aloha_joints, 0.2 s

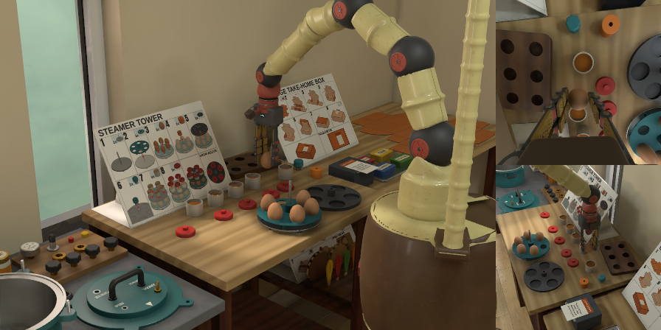R joints 36 24 29 79 0 47 86, 547 -374 88, 1 -1 -100, -85 52 -1, 42. Torso joints 226. Base. Camera 75 1824 928, 22 -91 -36, -97 -24 0
[0.625, 0.419, 0.501, 1.382, -0.007, 0.823, 1.502, 0.32, 0.226, 0.000, 0.000, 0.000]

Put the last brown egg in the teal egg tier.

[0.579, 0.318, 0.540, 1.497, -0.008, 0.784, 1.585, 0.27, 0.226, 0.000, 0.000, 0.000]
